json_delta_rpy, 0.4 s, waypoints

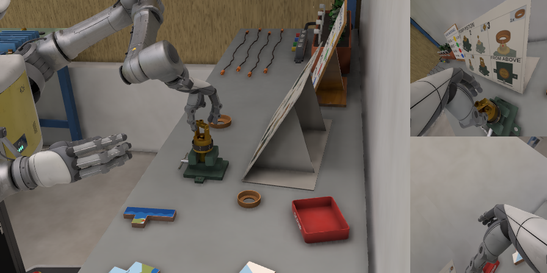R 476 -355 1122, 74 67 3, 65 -72 27, 104, tips 9 -10 133, 25 112 135, 7 113 135, -11 113 131. L 622 18 971, 0 0 -100, -66 -75 0, 48, tips 13 -18 134, 26 -82 135, 7 -83 135, -11 -44 71. Base. Camera 755 -1181 1557, -10 88 -46, 99 7 -7

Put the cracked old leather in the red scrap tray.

{"right": {"position": {"x": -0.3, "y": -0.1, "z": 0.1}, "rotation": {"roll": -0.1, "pitch": -0.1, "yaw": 0.0}}, "left": {"position": {"x": -10.1, "y": -0.4, "z": 1.4}, "grip": 0.34, "thumb": {"thumb_x": 1.2, "thumb_y": -5.0, "thumb_z": 0.0}, "index": {"index_x": 0.0, "index_y": 7.8, "index_z": 0.0}, "middle": {"middle_x": 0.0, "middle_y": 8.8, "middle_z": 0.0}, "ring": {"ring_x": 0.0, "ring_y": 0.0, "ring_z": -0.2}}, "base": {"forward": 0.1, "left": -0.1, "turn_left": 0.0}}
